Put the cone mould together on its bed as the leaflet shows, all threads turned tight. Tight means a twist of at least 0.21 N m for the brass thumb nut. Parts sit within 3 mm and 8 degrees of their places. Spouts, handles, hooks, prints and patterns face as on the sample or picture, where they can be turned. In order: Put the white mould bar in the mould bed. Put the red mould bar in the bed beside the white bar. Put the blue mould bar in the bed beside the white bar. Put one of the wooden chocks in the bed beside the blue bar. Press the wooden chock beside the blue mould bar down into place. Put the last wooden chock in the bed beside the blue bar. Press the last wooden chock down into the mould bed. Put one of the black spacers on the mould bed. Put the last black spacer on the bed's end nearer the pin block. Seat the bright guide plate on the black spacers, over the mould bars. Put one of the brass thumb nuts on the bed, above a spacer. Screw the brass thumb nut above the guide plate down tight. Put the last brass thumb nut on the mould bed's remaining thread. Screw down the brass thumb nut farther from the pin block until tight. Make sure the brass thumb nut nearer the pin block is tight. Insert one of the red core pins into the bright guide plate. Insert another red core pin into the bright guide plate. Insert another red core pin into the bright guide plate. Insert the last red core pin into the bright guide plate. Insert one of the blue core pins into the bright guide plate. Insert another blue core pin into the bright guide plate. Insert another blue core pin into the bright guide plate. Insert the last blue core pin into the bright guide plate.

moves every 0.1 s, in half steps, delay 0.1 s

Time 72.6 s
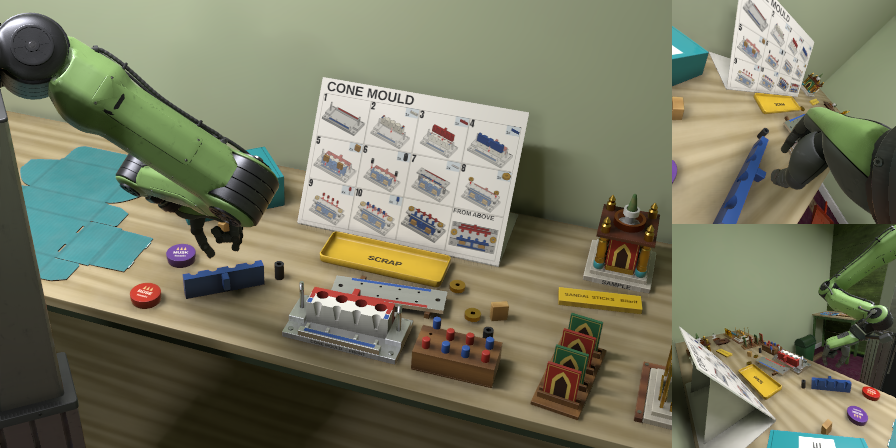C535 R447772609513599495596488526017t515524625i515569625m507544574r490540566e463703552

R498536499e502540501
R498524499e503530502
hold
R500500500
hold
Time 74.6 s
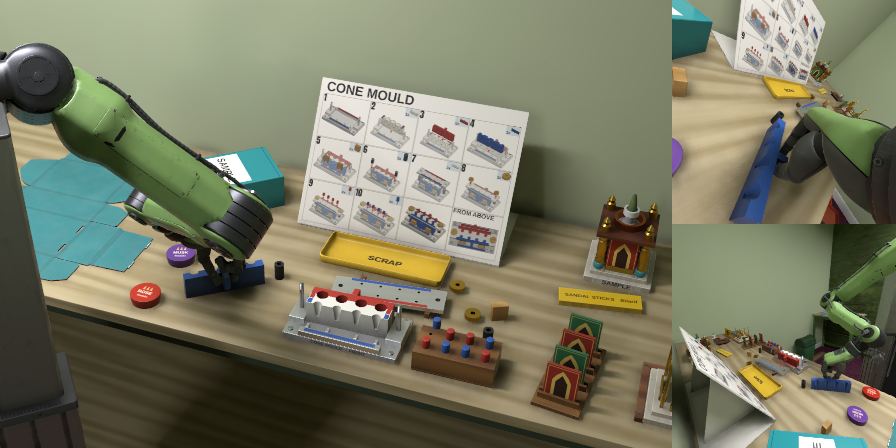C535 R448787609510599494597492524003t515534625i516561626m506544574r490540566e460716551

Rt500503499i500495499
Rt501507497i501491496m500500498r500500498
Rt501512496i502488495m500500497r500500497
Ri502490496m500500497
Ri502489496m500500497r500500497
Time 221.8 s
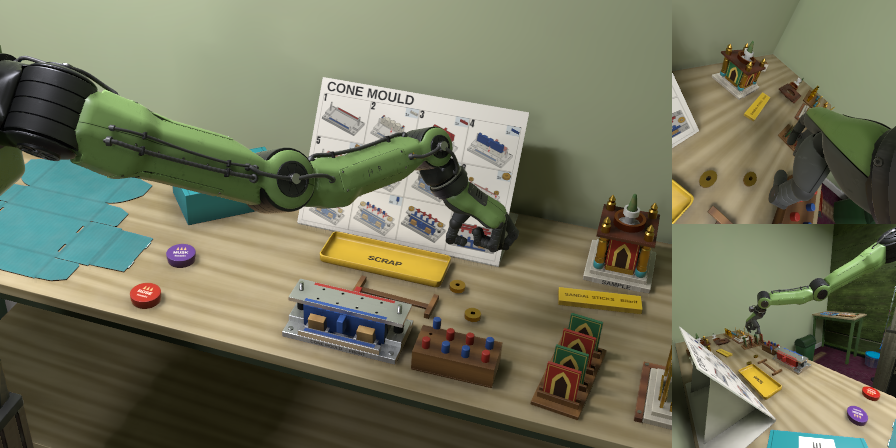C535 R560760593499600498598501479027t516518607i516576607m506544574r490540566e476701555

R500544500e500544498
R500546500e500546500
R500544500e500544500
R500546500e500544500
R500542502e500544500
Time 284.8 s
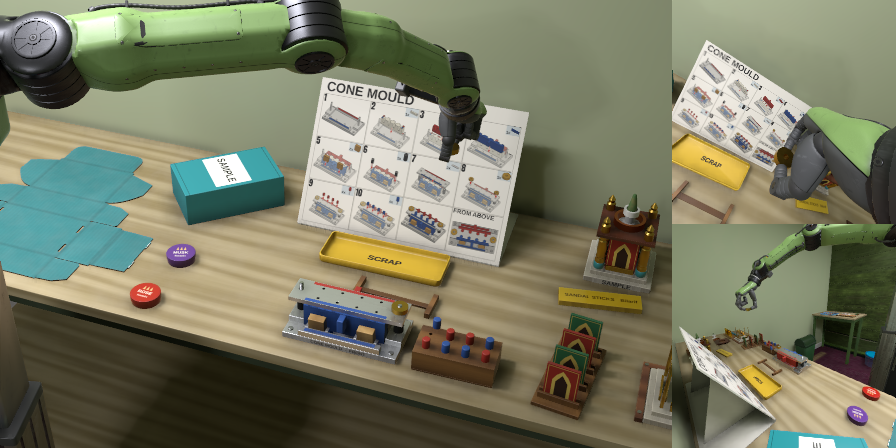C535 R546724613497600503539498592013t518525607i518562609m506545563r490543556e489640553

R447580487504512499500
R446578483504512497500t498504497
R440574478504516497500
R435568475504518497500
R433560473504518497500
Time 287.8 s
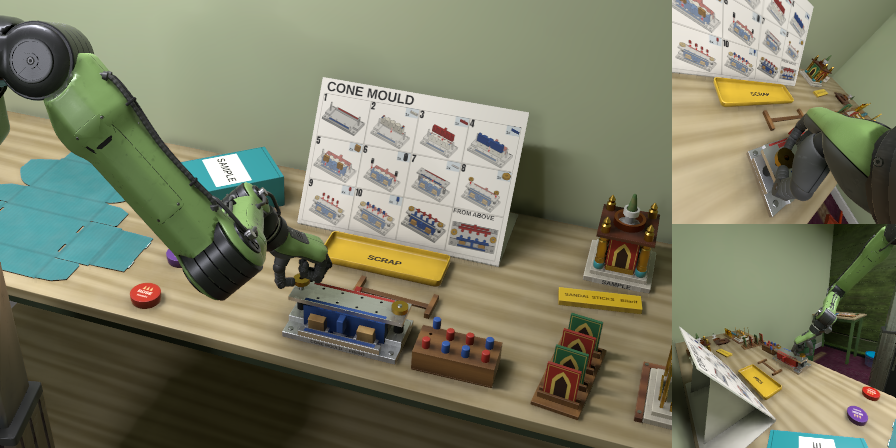C535 R484779593501600501594499533013t515525608i518562609m506545563r490543556e460705515

R500508500500492500500
R500506500500494500500
R500502500500498500500
hold
hold
Rt500504497i502490495
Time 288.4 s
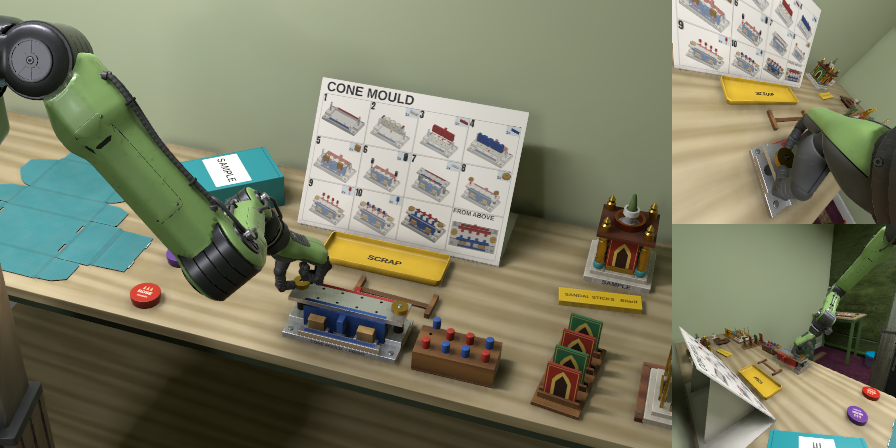C535 R484780593500600500593499538014t516524608i518562609m506545563r490543556e460705514

Rt500501499i501496499
Rt500499500i500501500
Rt499498500i499502500
Rt499497499i499503499
R498500500t499496500i500504499
R496496499t498489502i499514498m500499505r500498504
R494492499t499486510i498520509m500499506r500499505
R494490499t500483515i498522517m500500506r500499505
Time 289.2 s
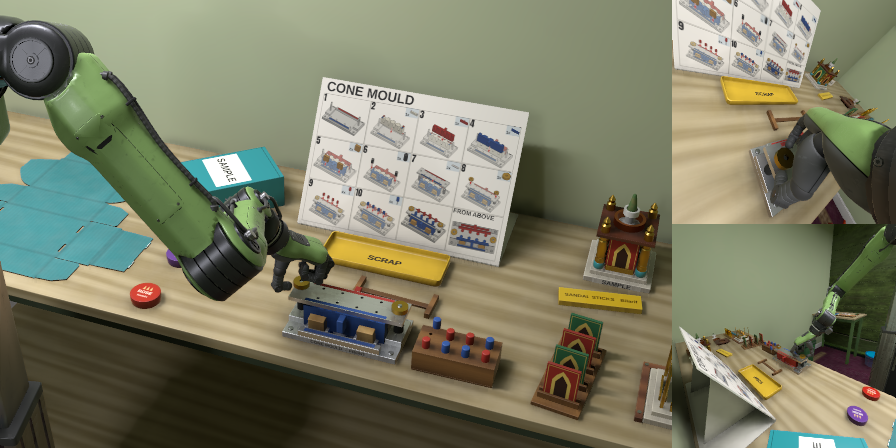C535 R484780593500600501593499538028t514515609i517573608m506544565r490542558e460705514

R494490499t502489513m500500506r500499506
R494490499t503494507m500500506r500499505
R496492499500500500500t501500502r500499504
R496492499
R496494499
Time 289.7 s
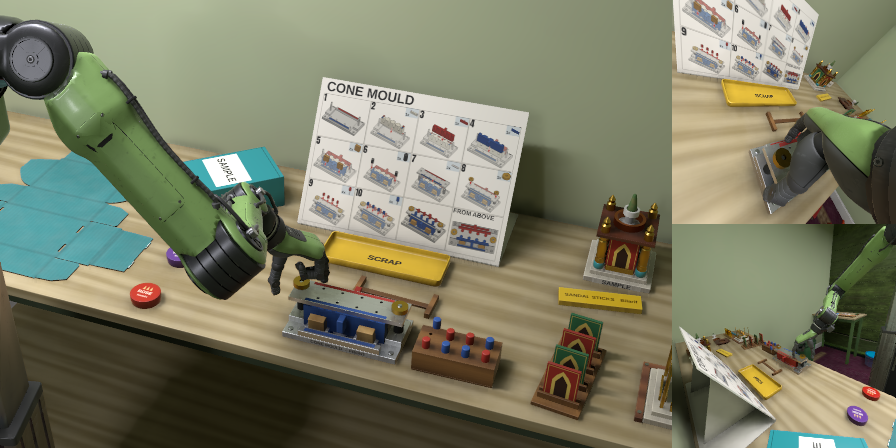C535 R483777593501600501593499538050t516502625i515591625m506544574r490540565e461703513

hold
R498498500t499499500
R488498498
R476498495498500502500
R473498488497498504500
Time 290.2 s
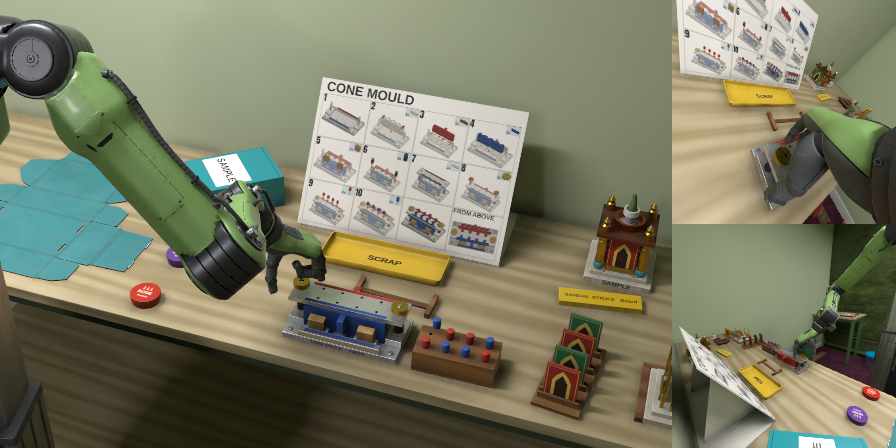C535 R481777593500600500593500538051t515502624i515591625m506544574r490540566e461703513

R474498484499498504500
R483500478
R489500474500500502500
R487500474498500502500i499494501
R483500480i499492501
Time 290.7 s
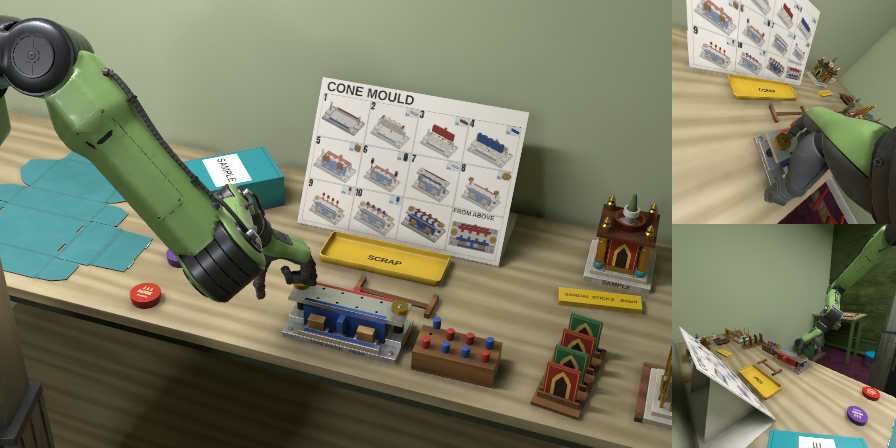C535 R476776588498600499592502539054t515502624i515598624m506544574r490540566e461701509

R478500487499500504500i500489502
R474498499i501489502
R474498511500498502500i503489502
R479500521500496502500
R486500528i504497500
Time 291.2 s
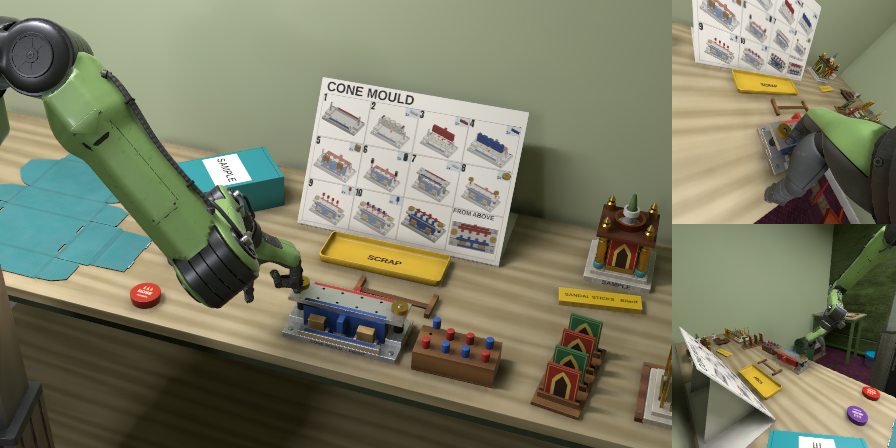C535 R471776586495600498592505538048t515502624i513586626m506544574r490540566e459702507

R494502531i503502500
R505502527i502505499
R513502522500498498500i501508499
R519502511500500498500i500509499
R524502501501502496500i499511499
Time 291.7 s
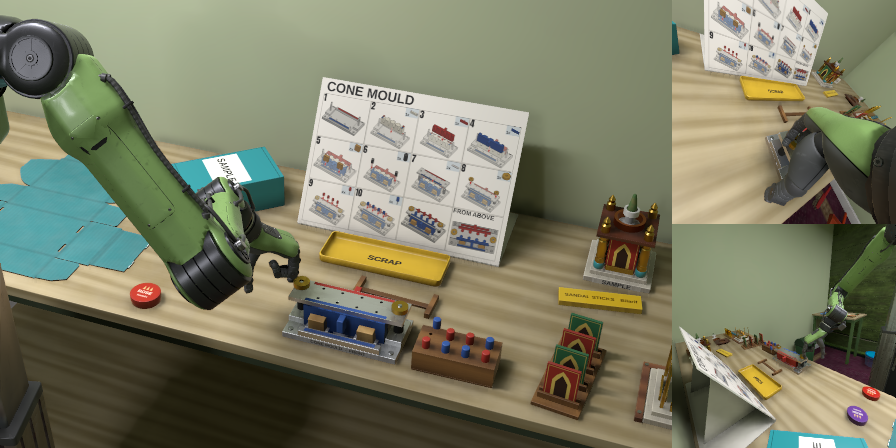C535 R471776593496600499592504540046t515502624i517583626m506544574r490540566e456706511

R526502489i498512499
R523502479500502498500i498512499
R518504470i497509499
R508502467i496502500
R496498471i496496501
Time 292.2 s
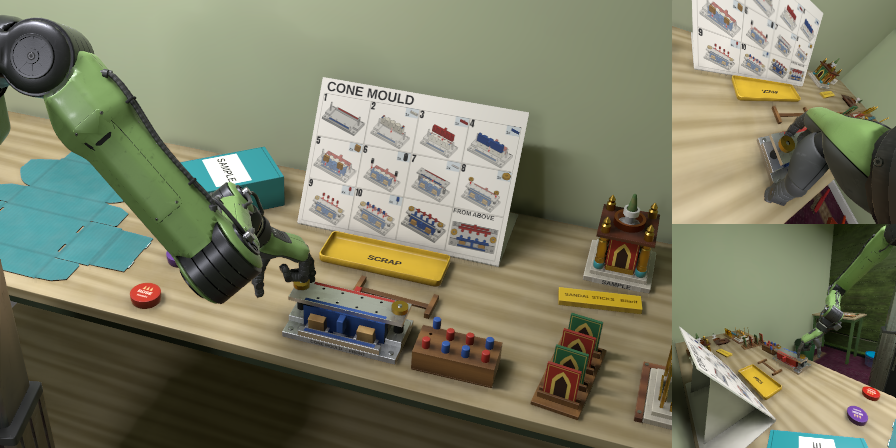C535 R476777590498600500592502539055t515502624i518600624m506544574r490540566e460703510

R487498478498502502500i496493501
R489498491i497491501
Ri499490501
Ri501490502
R498500502i502493501
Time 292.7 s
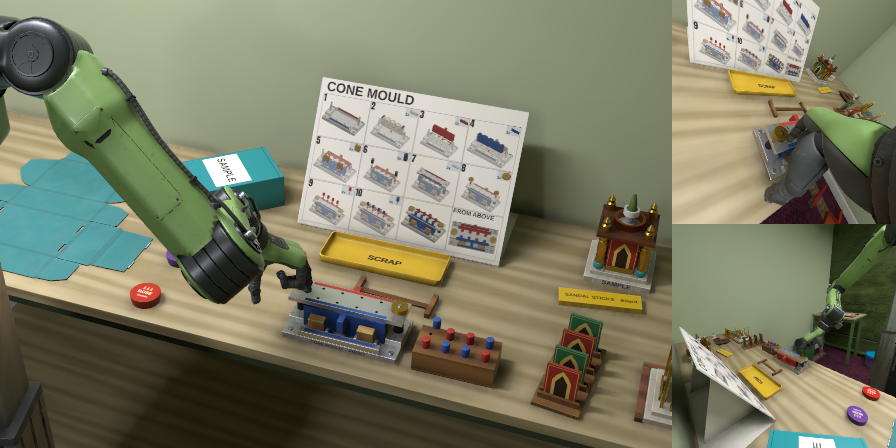C535 R475776585497600499592503538052t515502624i512593625m506544574r490540566e461700507

R496500501i502495501
R488500502500498502500i503497501
R481500504
R478498511500498502500
R479498521500498502500i504499500
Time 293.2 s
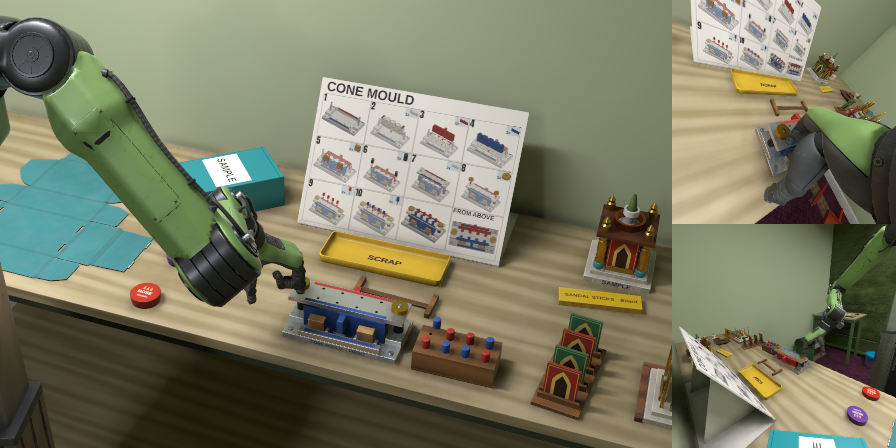C535 R472776585496600498592505538049t515502624i513589626m506544574r490540566e460701507

R486500528502496502500
R494502531i504505500
R505504527i503508500
R513504520500500498500i502510499
R521502511i500511499
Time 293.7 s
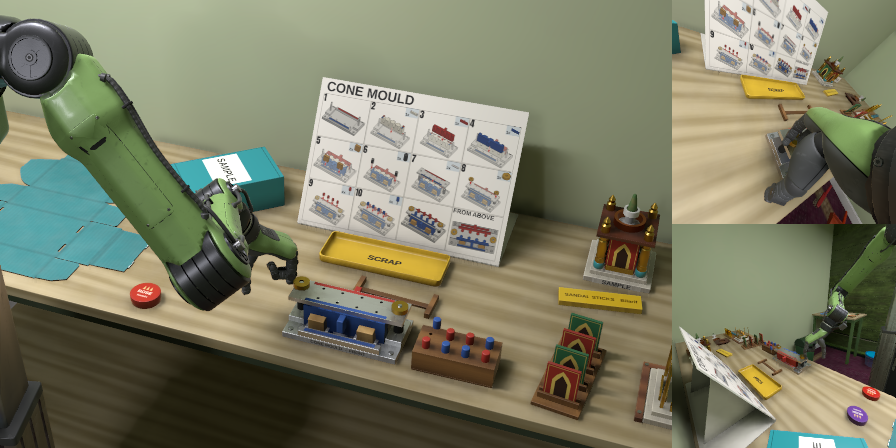C535 R470776592495600499592505540047t515502624i518584626m506544574r490540566e456706510

R524502501501502496500i500511499
R524502489i500509499
R521502479i497507498
R516502472498502498500
R508502471i495499500
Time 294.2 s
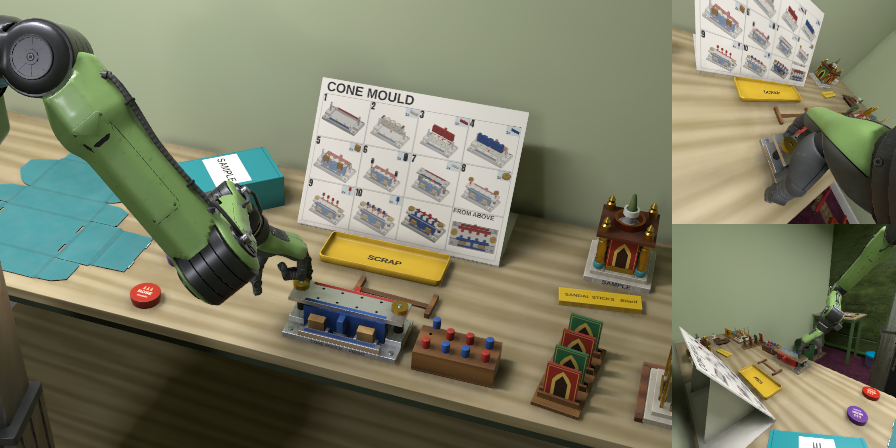C535 R475777591497600500592502539055t515502624i519599624m506544574r490540566e459704511

R495500473i496494501
R487498478500502502500i497491502
R479498487500500502500i498488502
R476498497500500502500i500487502
R475498509500498502500i502487502
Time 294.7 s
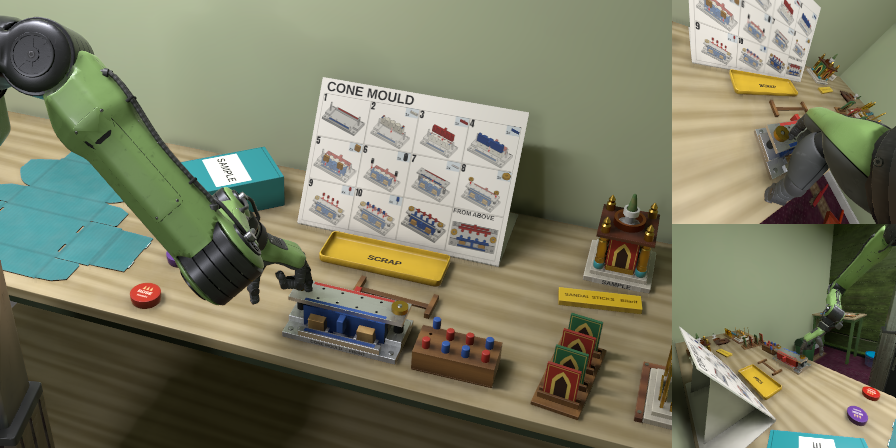C535 R474777585496600499592504538054t515502624i512598624m506544574r490540566e460700507

R477498521500496502500i503489502
R484500532i504493501
R494502533
R505502527i503504500
R514504520500498498500i502507500
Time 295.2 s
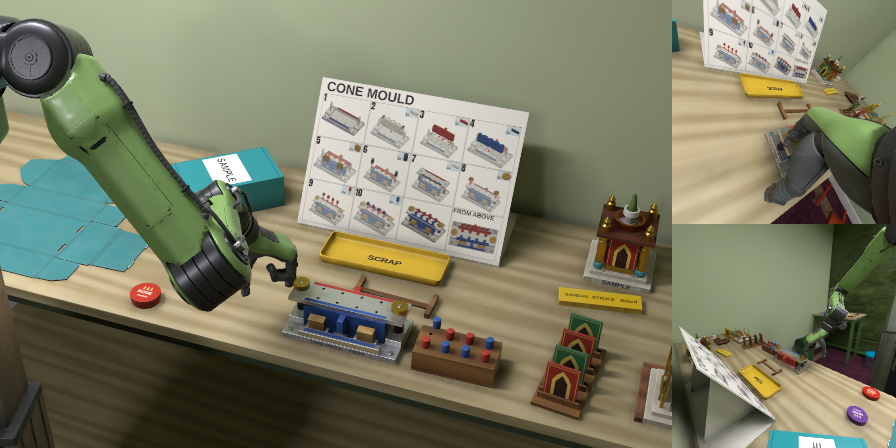C535 R470776591495600499592505540046t515502624i515582626m506544574r490540566e456705509

R521502509500500498500i501510500
R524504499501502496500i500511499
R524504489i499513499
R523502479500504498500i497511498
R516502468i496508499
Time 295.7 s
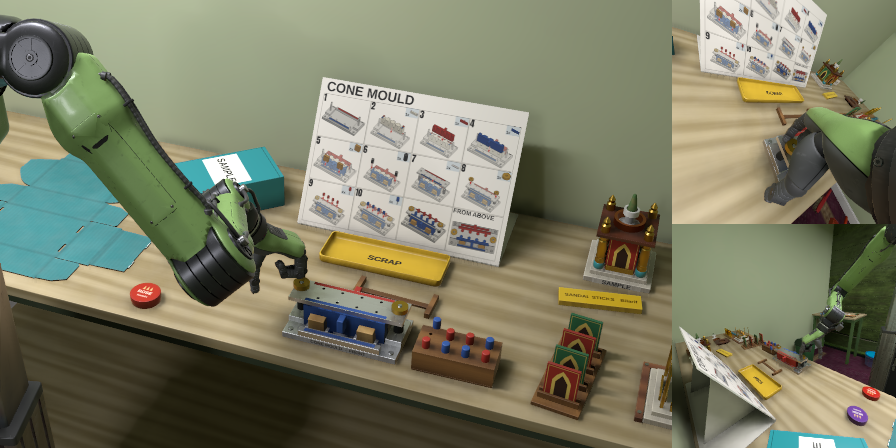C535 R474777593497600500592503540051t515502624i519592626m506544574r490540566e458705512

R506502467i495502499
R496500471i497496501
R487498478498500502500i497492501
R479498487i498490502
R476498497499500504500i499488502
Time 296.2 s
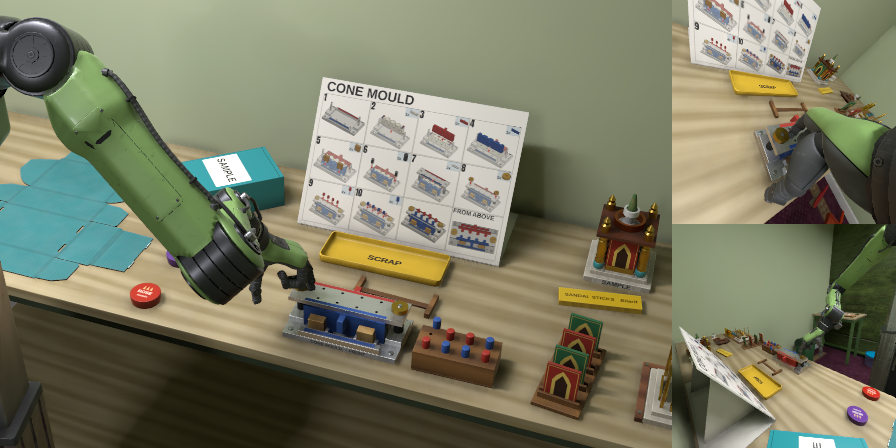C535 R475777586497600499592504539055t515502624i513601624m506544574r490540566e460701507

R477498509i502488502
R477500519500496502500i503489502
R482500532i504491501
R491500539
R504502531i503503500
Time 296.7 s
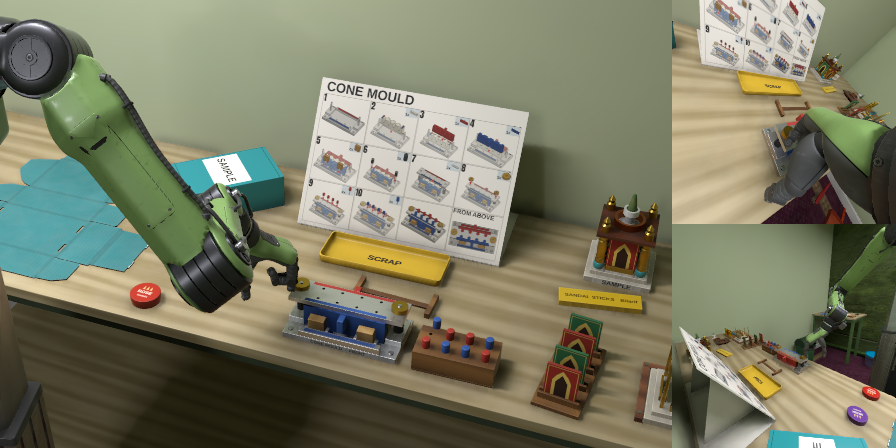C535 R470776589495600499592505539046t515502624i514582626m506544574r490540566e457704508

R512504520500498498500i502506500
Ri502509500
R506502501i501511500
Ri500511499
Ri499510499
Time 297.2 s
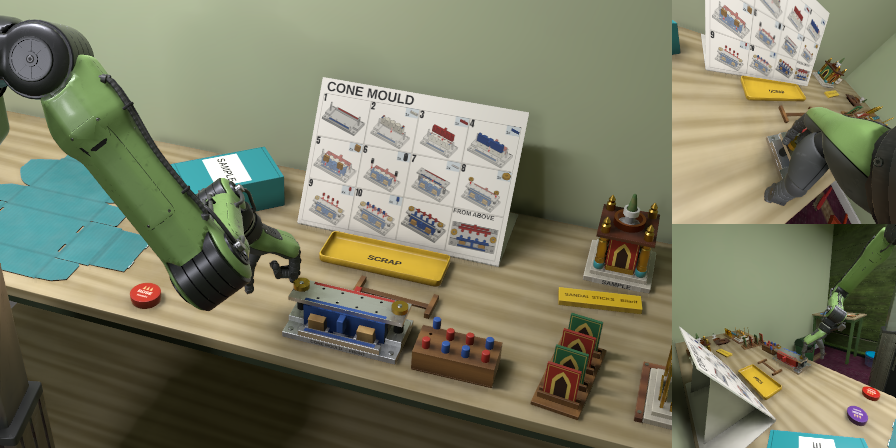C535 R471777593496600499591505540048t515502624i518586626m506544574r490540566e456707512

Ri498509499
Ri498508499
R502500498500502500500
R508500497i497505499
R519502496500502498500
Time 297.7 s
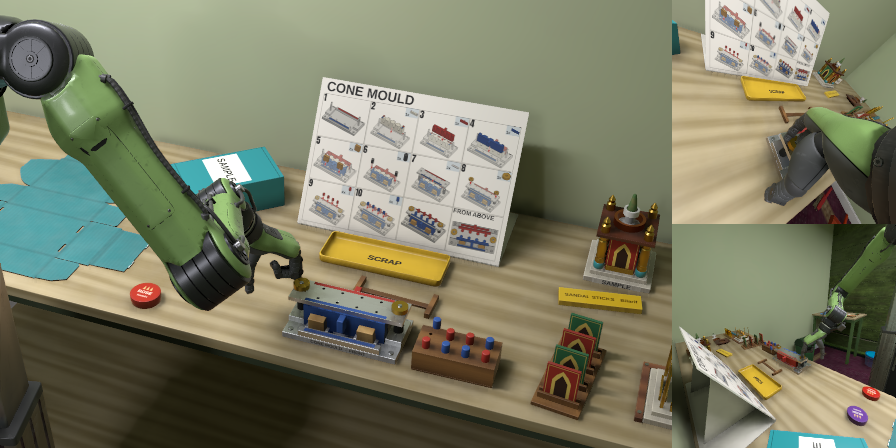C535 R471777593496600499591504540052t515502624i517593626m506544574r490540566e456707512

R523502491501504496500i496503499
R523502481
R516502472i496499499
R508500469i496496500
R498500471i497493500
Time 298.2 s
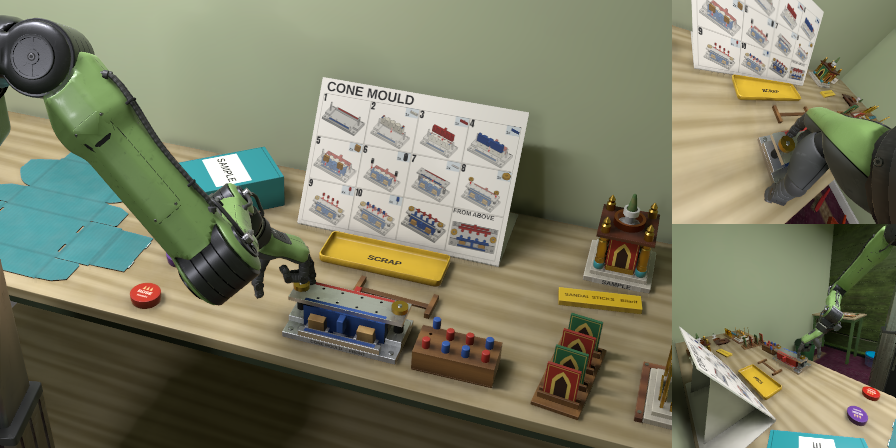C535 R476777590497600500592503539055t515502624i514600624m506544574r490540566e459703510

R489500476498502502500i499491501
R482498485i501491501
R478498497500500502500i502492501
R477500507499498504500i503493501
R478500517500496502500
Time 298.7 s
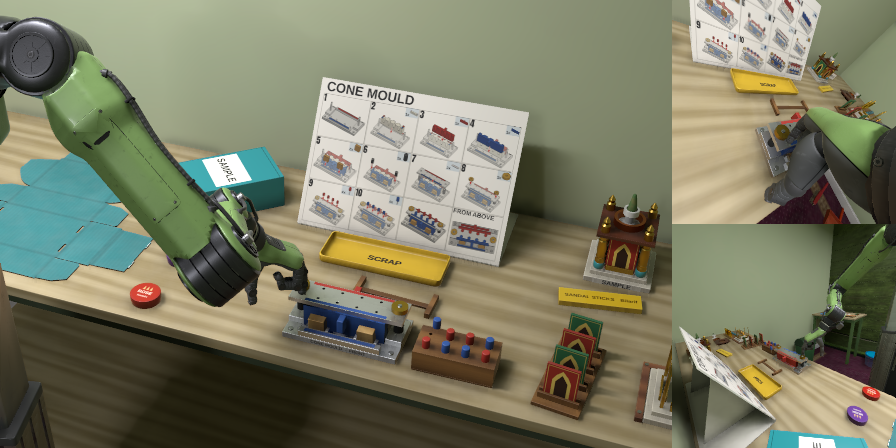C535 R473777585496600499592505538051t515502624i512591624m506544574r490540566e459701507

R482498526i503497501
R490500533i504501501
R502502533i504505501
R511504524500498498500i502507501
R519504511i501510500
